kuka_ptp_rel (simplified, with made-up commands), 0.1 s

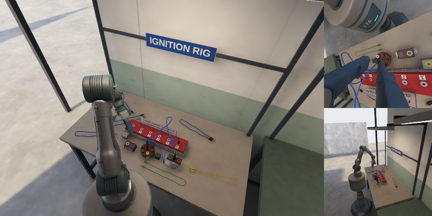R joints -12 26 116 -18 66 79, 409 10 259, -36 -36 -86, 72 47 -50, 22. Torso joints 266. Base. Camera -274 -226 1179, 70 4 -71, 7 -100 2

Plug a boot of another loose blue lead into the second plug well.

PTP_REL {A1 -0.95, A2 1.90, A3 -1.86, A4 1.51, A5 2.10, A6 -3.19}
